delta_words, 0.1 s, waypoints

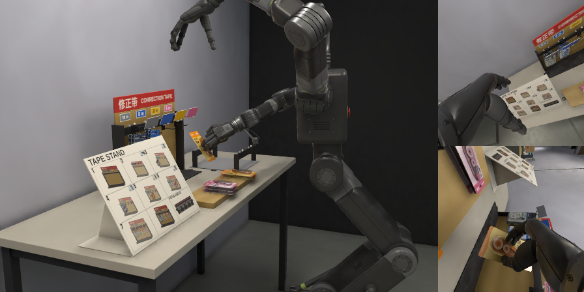R -54 387 1954, -73 62 29, -48 -17 -86, 30, tips 15 19 124, 24 65 125, 6 64 125, -10 42 56, -22 42 51. L -74 -25 1453, 0 100 0, 97 0 -26, 96, tips 15 12 123, 21 -106 124, 4 -106 125, -13 -107 122, -28 -104 102. Base. Camera 542, 0 19 98, 100 1 0

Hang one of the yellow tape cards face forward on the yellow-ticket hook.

R left 50 up 10 tipaway 7 cw 1 tipleft 17 close 15t502525494i498487496m500489496r501500500l500500500 L right 0 tipaway 0 B500500500
